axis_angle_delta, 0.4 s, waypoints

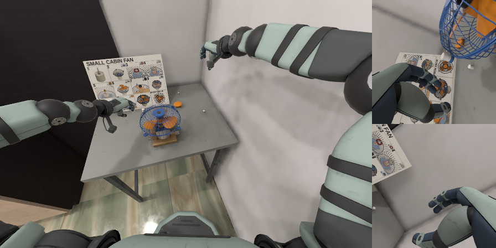R 685 -72 321, 46 9 -88, 78 44 45, 48, tips 13 8 105, 20 69 105, 5 69 105, -9 34 55. L 557 286 141, 40 9 -91, -79 53 -30, 27, tips 13 -20 104, 20 -60 105, 5 -59 105, -8 -33 56. Base. Camera 132 4 543, 66 1 -75, 2 -100 0

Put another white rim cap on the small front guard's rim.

right position: 0.0 0.0 0.0; rotation: 0.86 0.51 -0.05 0.1; gripper: 4.9; thumb: 0.0 -0.1 0.0; index: 0.0 0.0 0.0; middle: 0.0 0.0 0.0; ring: 0.0 0.0 0.0
left position: 4.4 -3.2 -3.0; rotation: 0.16 0.45 -0.88 24.9; gripper: 2.8; thumb: 0.0 0.1 0.0; index: 0.0 0.0 0.0; middle: 0.0 0.0 0.0; ring: 0.0 0.0 0.0
base: 0.0 0.0 0.0
